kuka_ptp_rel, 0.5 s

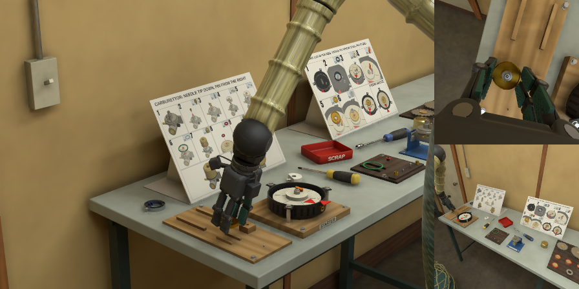R joints 129 -1 38 115 -87 -36 -72, 652 79 67, 31 -3 -95, -8 -100 0, 46. Torso joints 654. Camera -315 1297 809, 60 -73 -34, -77 -63 -1

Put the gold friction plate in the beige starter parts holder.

PTP_REL {A1 -2.24, A2 -1.51, A3 -1.49, A4 -0.68, A5 -3.50, A6 1.28, A7 3.46}
GRIP(61.6)
